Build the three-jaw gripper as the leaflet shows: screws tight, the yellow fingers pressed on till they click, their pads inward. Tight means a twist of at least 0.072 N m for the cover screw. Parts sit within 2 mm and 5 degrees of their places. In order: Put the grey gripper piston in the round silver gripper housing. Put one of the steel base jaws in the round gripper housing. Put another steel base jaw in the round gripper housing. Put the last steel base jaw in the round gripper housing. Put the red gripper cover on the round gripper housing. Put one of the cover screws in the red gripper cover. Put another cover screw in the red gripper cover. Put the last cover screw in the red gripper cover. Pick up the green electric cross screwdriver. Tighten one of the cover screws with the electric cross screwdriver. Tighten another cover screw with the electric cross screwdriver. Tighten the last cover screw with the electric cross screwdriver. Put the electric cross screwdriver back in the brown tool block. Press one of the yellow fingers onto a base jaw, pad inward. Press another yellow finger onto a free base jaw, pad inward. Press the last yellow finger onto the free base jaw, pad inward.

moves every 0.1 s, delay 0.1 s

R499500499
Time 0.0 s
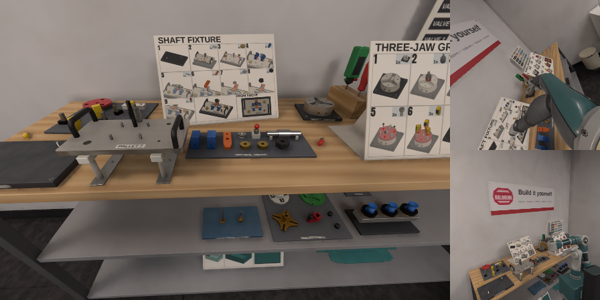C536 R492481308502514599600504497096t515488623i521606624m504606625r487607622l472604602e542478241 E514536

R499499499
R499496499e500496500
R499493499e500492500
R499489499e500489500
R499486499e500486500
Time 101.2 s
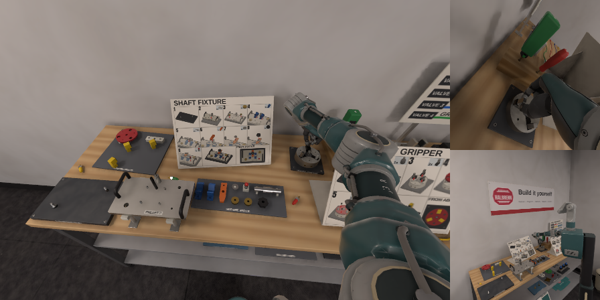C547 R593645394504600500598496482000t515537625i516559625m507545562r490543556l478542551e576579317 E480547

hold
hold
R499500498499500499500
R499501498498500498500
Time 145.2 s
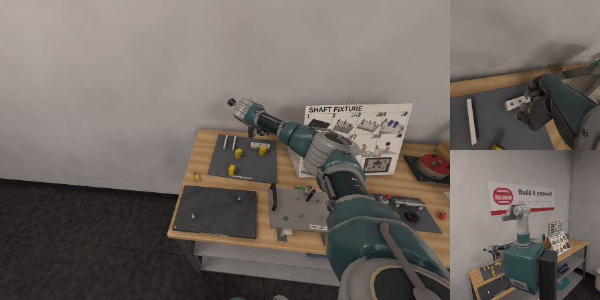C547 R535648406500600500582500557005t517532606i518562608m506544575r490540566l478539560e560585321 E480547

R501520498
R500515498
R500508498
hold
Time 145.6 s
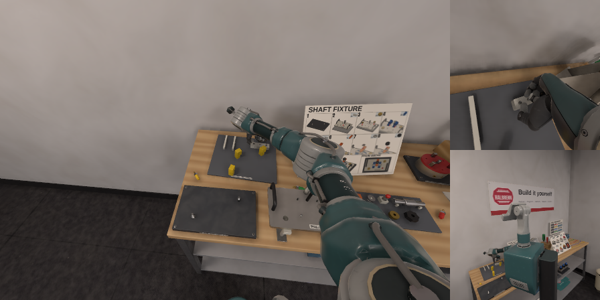C547 R535657407500600500582500557005t517532606i518562608m506544575r490540566l478539560e556588321 E480547

hold
R500499499
hold
hold
R500503498
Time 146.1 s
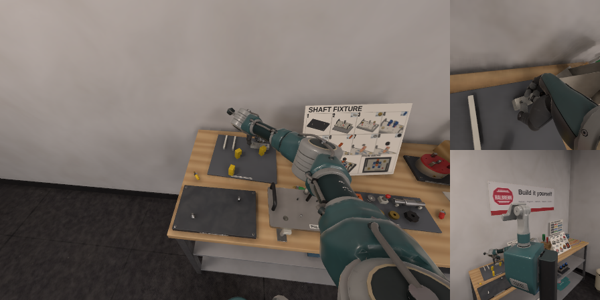C547 R535658407500600500582500557005t517532606i518562608m506544575r490540566l478539560e555589321 E480547

R500507498
R500508498
R499506498
R500504498
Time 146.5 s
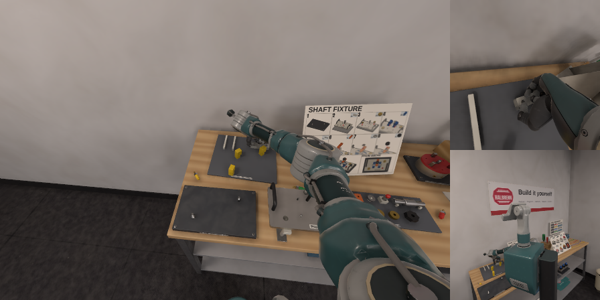C547 R535661407500600500582500557005t517532606i518562608m506544575r490540566l478539560e554590321 E480547

R500503498
R500502498
R500503498
hold
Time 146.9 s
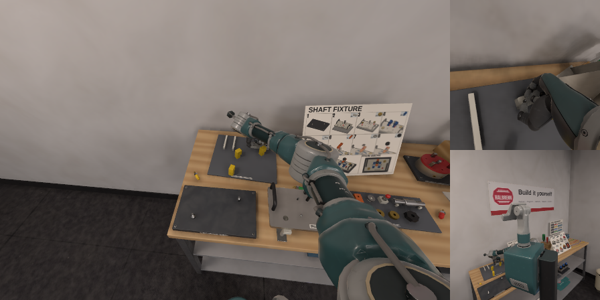C547 R535662407500600501582499557005t517532606i518561607m506544575r490540566l478539560e554590321 E480547

R499504498i499501501
hold
Rt500502501i499498501
Rt500504501i500496501
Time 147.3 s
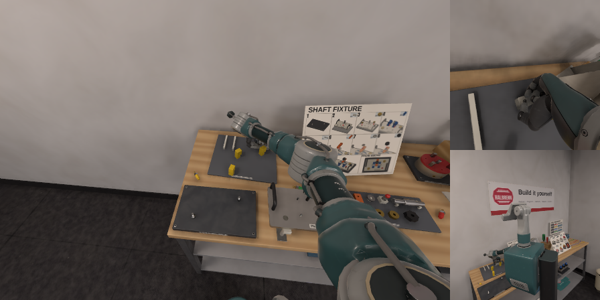C547 R535662408500600501582499557004t517533606i518561607m506544575r490540566l478539560e553590322 E480547

hold
R499503497i500496501
Rt500497500i500496501
R500502497i500496501
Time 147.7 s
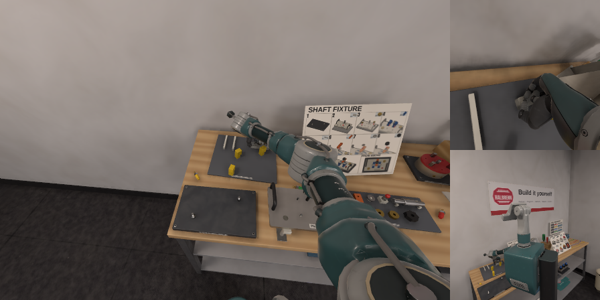C547 R535662407500600501582499557000t517536606i519557607m506544574r490540566l478539560e553590321 E480547

Ri500496501
Ri500496501
R498501497t501502500i500499500r500500499
R498501497t501505499i501498499m500500498r500500498l501500498
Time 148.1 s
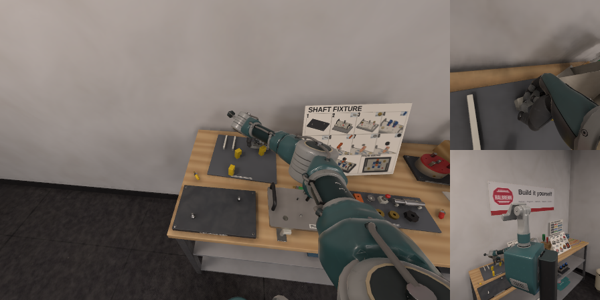C547 R535662407500600501582499557001t517533606i519553608m506544574r490540566l478539560e554590321 E480547

Rt501507497i501496497m500500497r500500497
Rm500500497r500500497l501500497
R499500497t501506498i501494497m500500497r500500497
Rm500500497r500500497l501500497
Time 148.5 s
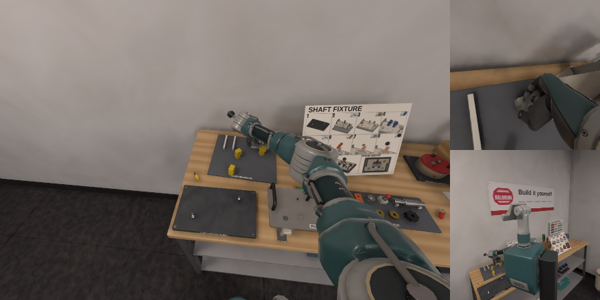C547 R535662407500600501582499557000t518535606i519554607m506544572r490540563l479539557e554590321 E480547

R499499497t500506497m500500497r500500497
R499497498m500500497r500500497l500500498
R499496498m500500497r500501497l500500498
R499493498
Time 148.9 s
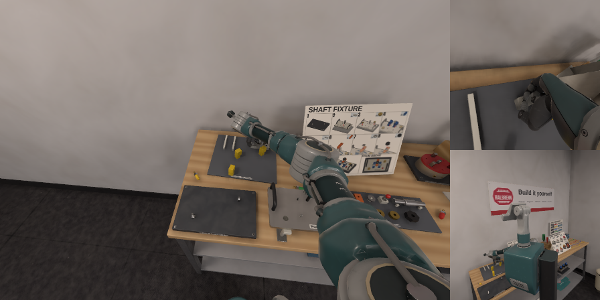C547 R535661407500600500582500557000t517535606i520554608m506544568r490540560l479540555e554590321 E480547

R499491498m500500497r500501498l500501498
R499489498
R499488498
R499486498m500501498r500501499l500501498
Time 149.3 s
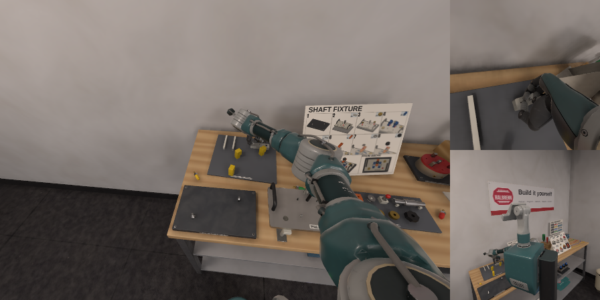C547 R535658407500600500582499557000t517535606i520554608m506544565r490541558l479540553e555589321 E480547

R499485498
R500486499
R500489499i501493496r499501499
R500494498
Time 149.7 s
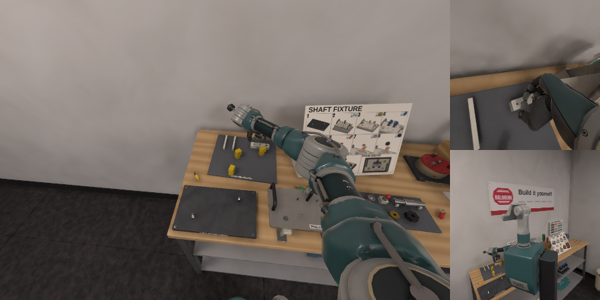C547 R535653407500600501582499557000t517535606i520554608m506545563r490542557l478541551e558587321 E480547

hold
hold
R499491498
R499482498
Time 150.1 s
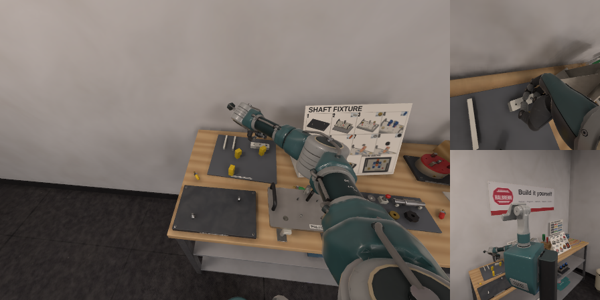C547 R535651406500600500582500557000t517535606i520554608m506545563r490542556l478541551e558586321 E480547

R500474498e507487502
R503471494
R510470483
R518473472
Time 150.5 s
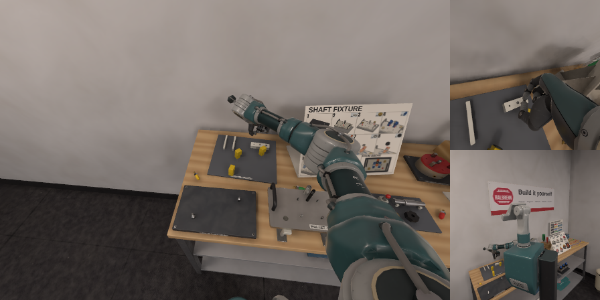C547 R537640404500600501582499557000t517535606i520554608m506545563r490542556l478541551e566582321 E480547

R525480463
R527486460
R527489459e543490476
R526489459
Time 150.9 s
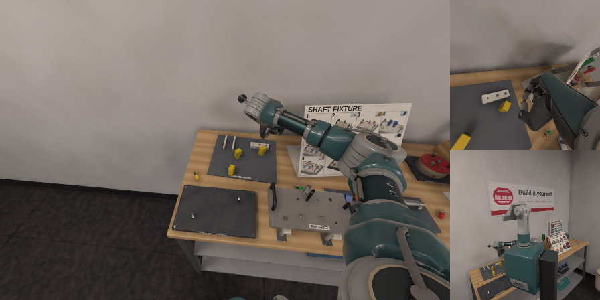C547 R546633390500600501582499557000t517535606i520554608m506545563r490542556l478541551e579580314 E480547

R526489458
R526489459t502506498
R527490459
R527489459
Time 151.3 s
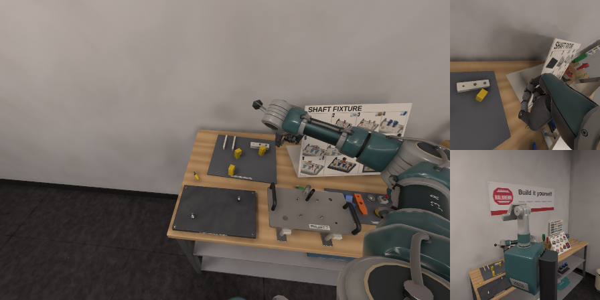C547 R557629374500600501582499557000t517535606i520554608m506545563r490542556l478541551e596574303 E480547

R527489458
R526489459
R526489459
R528489461
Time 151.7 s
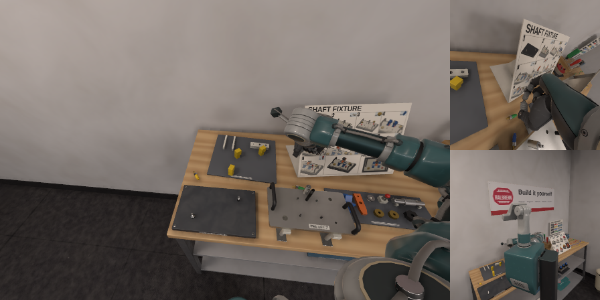C547 R570624355500600501582499557000t518535607i520554608m506545563r490542556l478541551e611562285 E480547

R533487470
R538484482
R541483499
R542483512
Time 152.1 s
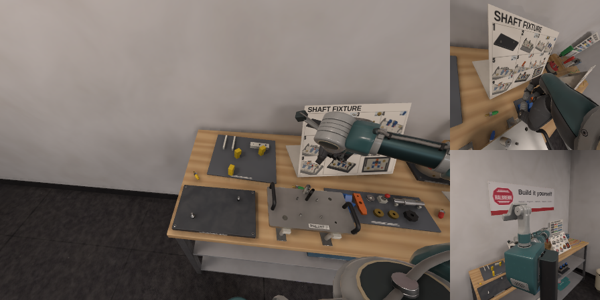C547 R586618348500600500582499557000t518535607i520554608m506545563r490542556l478541551e617550271 E480547

R541483519e504494486
R541483520500500500500
R541483520
R541483519
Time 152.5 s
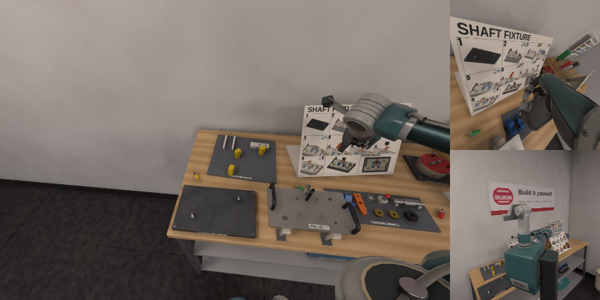C547 R601612355500600500582500557000t518535607i520553608m506545563r490542556l478541551e618549267 E480547

R540483520
R540483519
R538484518
R535486516
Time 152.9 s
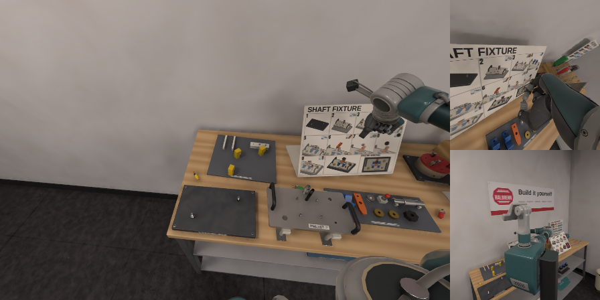C547 R619605364500600499582501557000t518535607i520553608m506545563r490542556l478541551e618549267 E480547

R528488513
R520491509
R511494504
hold
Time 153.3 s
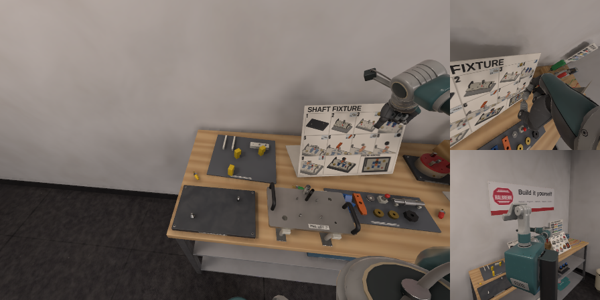C547 R630601369500600499582501557000t518535607i520553608m506545563r490542556l478541551e617551270 E480547

hold
hold
hold
B499497500
B497493500
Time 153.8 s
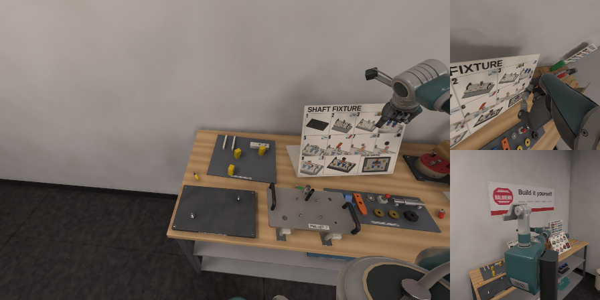C547 R630601369500600500582500557000t518535607i520553608m506545563r490542556l478541551e617551271 E480547

B494487500
B491482500
B489477500
B488473500
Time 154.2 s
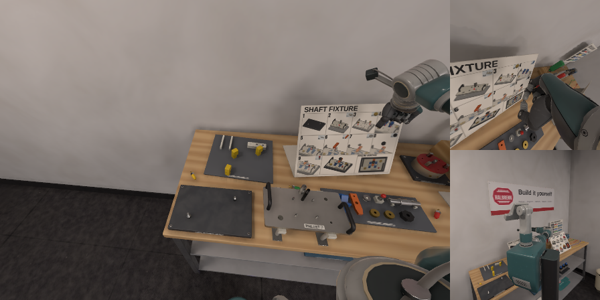C547 R631601369500600500582500557000t518535607i520553608m506545563r490542556l478541551e618551270 E480547

B486469500
B484466501
B482463501
B481460500
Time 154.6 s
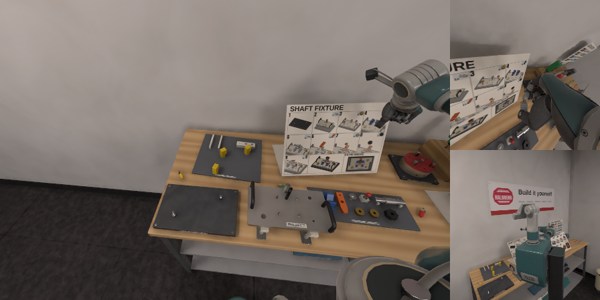C547 R631601369500600500582500557000t518535607i520553608m506545563r490542556l478541551e619551270 E480547

B480457500
B480455500
B479455501
B479455501
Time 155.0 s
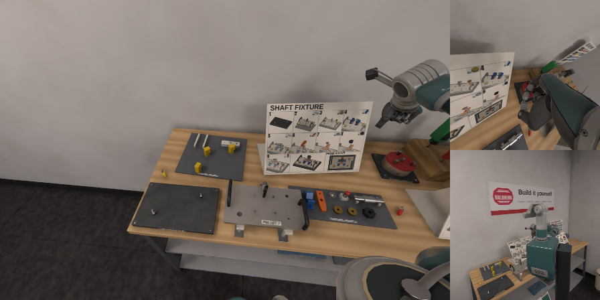C547 R631601369500600500582500557000t518535607i520553608m506545563r490542556l478541551e617551271 E480547

B479455501
B480455500
B480456500
B481459500
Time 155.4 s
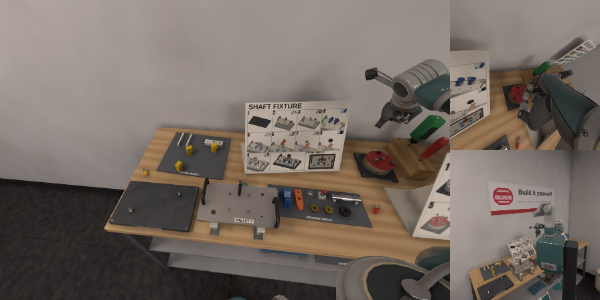C547 R630601369500600500582500557000t518535607i520553608m506545563r490542556l478541551e617551271 E480547

B482461500
B483464500
B485468501
R499499499 B487472501
